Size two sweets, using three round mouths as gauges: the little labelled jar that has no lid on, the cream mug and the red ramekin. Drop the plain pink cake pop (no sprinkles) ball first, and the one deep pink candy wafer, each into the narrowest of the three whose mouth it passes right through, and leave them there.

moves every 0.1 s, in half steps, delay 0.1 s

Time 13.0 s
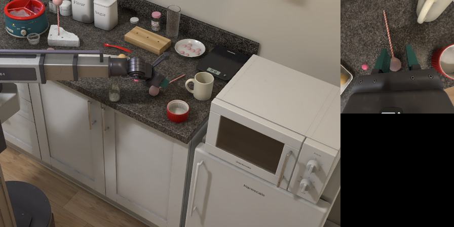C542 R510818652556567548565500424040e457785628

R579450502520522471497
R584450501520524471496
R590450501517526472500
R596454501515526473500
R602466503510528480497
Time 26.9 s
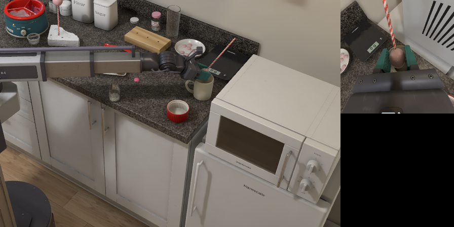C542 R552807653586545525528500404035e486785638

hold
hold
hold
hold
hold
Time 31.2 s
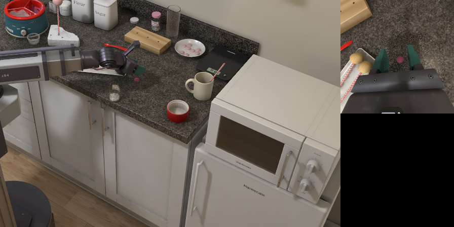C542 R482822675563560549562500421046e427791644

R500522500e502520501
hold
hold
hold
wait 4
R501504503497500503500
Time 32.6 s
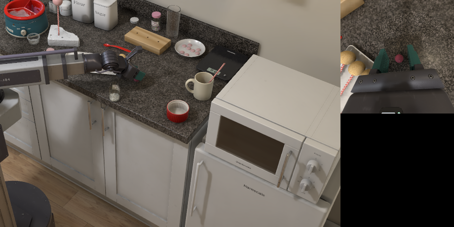C542 R483829675558568546562500421046e430796646

R502522501489500515500
R502518501491500514500
R502512501493500510500
R500508500494500506500
R500506500
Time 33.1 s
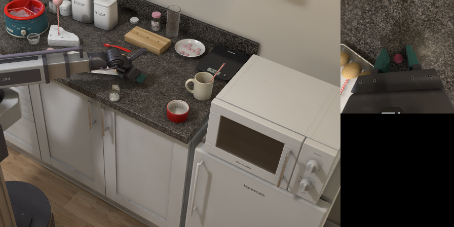C542 R483833675550577540562500421037e434796649

hold
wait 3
R500502500500500500500
R500502500501500498497
R500500500
hold
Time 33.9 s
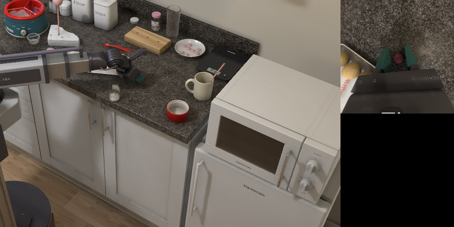C542 R483833675551576540562500421035e434796649

hold
hold
R501500498500500500497
hold
R501500498500500500497
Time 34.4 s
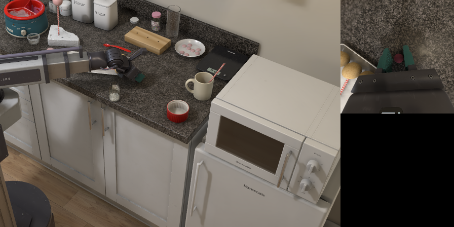C542 R483833676551576540562500421029e434796649

hold
R500500500500500500497
hold
R500500500500500500497
hold
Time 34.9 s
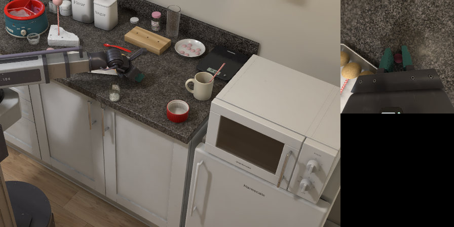C542 R483833675551576540562500421022e434796649

hold
hold
hold
R502496501
R502486501e502484501
R500468500e500470500
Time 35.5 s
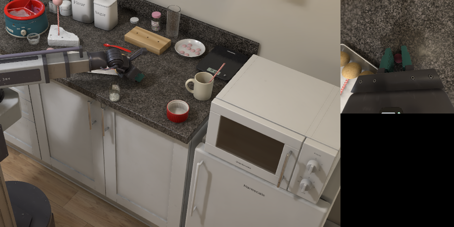C542 R483833675551576540562500421022e434796649

R498450499e497456497
R500438500e495450496
R500440500e497452497
R500442500e498452499
R500444500e500452500
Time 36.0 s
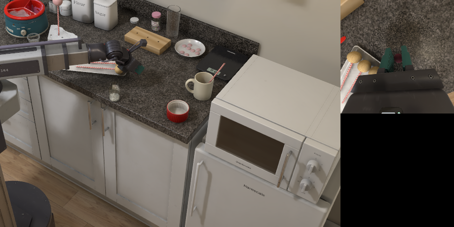C542 R483821675552575541562500421022e434786649

R500448500e502452501
R500458500e505454504
hold
hold
hold
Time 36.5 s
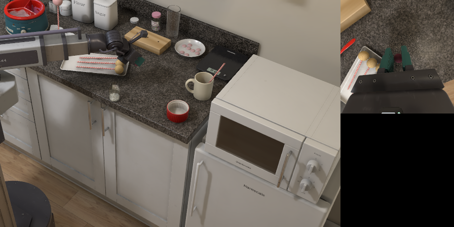C542 R483812675551576540562500421022e434775649

hold
hold
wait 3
R491496489503498497500
R479490472504498493500
R467486452507500492500
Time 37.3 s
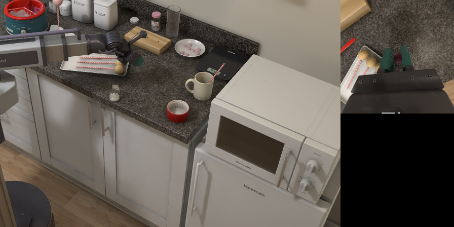C542 R482812674551575541562500422022e433775648

R459484439507500490500
R455486431507500492500
R452490428504500493500
R453496429
R453500429500502500500
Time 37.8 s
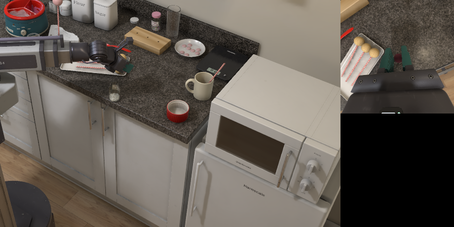C542 R471809658557569545562500422022e420775634

R458504434497502503500
R464506442496500505500
R472506457
R482506471497500503500
R490504486497500503500
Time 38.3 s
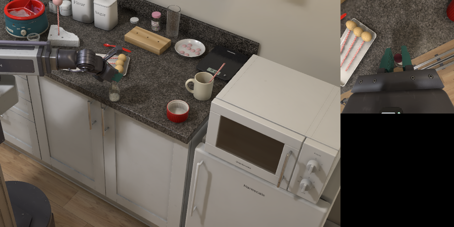C542 R462809644555571544562500422022e410775623

hold
hold
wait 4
R500504500497500503500
R500506500496500505500
R502510501496500507500
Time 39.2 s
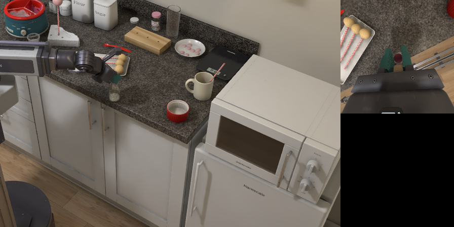C542 R461810643554572543562500422022e410775622

R502510501493500508500
R502512501493500508500
R500510500493500508500
R500510500496500507500
R502506501496500505500
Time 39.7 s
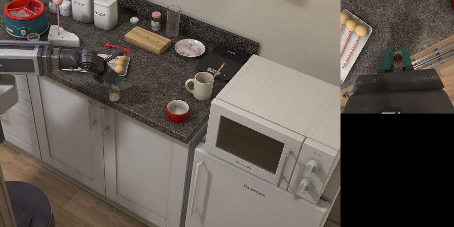C542 R461813643549578539562500422022e412775623

hold
R500502500
hold
hold
hold
R500500500500500500516
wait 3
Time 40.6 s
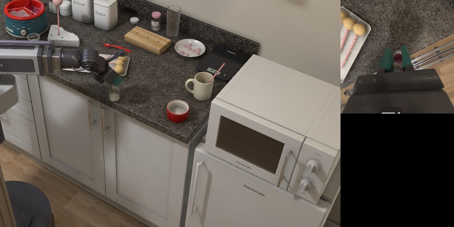C542 R462814643547580538562500422022e413775624

hold
hold
hold
hold
R501498492501500498540
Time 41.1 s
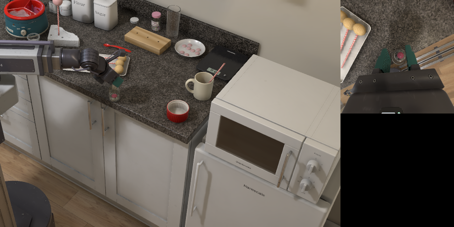C542 R462814643547580538562500422038e413775624

R503494476506500495540
R509486452509500492540
R512480430512500487538
R510476421513500485500
R507476425512500483500
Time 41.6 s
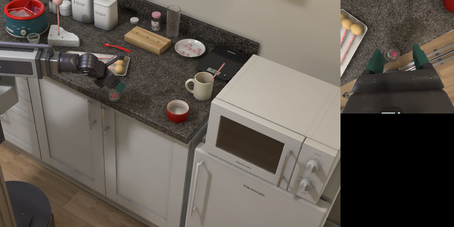C542 R463811635551575542562501422074e413775616

R507478437509500486500
R504484455506502489500
R503490471504502493500
hold
R501500496501500498500
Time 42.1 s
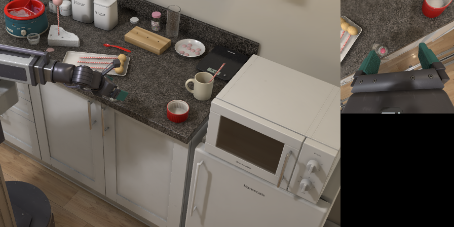C542 R464807621559566547562500422094e411775603

hold
R500500500
hold
hold
hold
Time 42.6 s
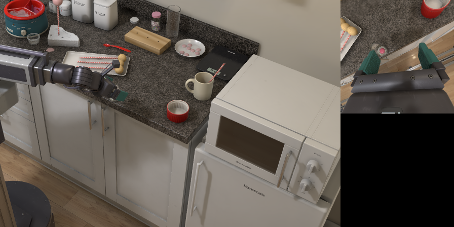C542 R464807621559565547562500422094e411775603

hold
hold
hold
hold
hold
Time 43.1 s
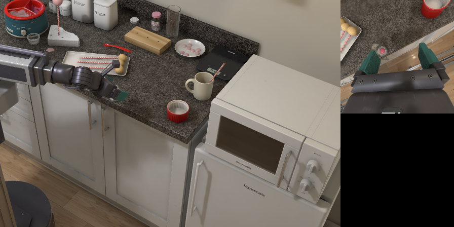C542 R464807621559565547562500422094e411775603

hold
hold
hold
hold
hold
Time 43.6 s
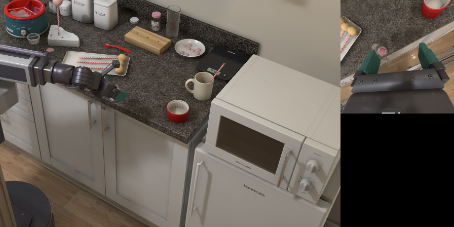C542 R464807621559565547562500422094e411775603

hold
hold
hold
hold
hold
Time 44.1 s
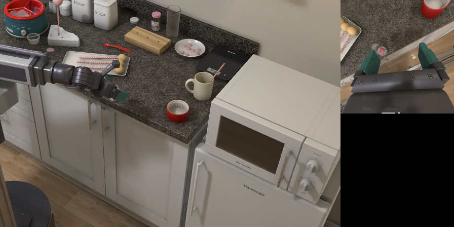C542 R464807621559565547562500422094e411775603

done
